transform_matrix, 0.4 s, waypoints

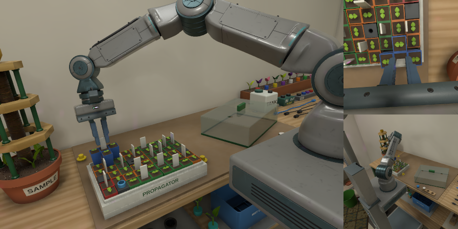R 503 429 917, -16 -1 -99, 0 100 -1, 17. Camera -148 527 1206, 83 -45 -34, -50 -86 -7
matrix: -0.987 -0.002 -0.163 0.503 -0.001 1.000 -0.008 0.429 0.163 -0.007 -0.987 0.917; gripper: 0.017

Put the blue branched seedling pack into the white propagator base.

matrix: -0.987 -0.001 -0.163 0.504 0.000 1.000 -0.008 0.428 0.163 -0.007 -0.987 0.885; gripper: 0.015
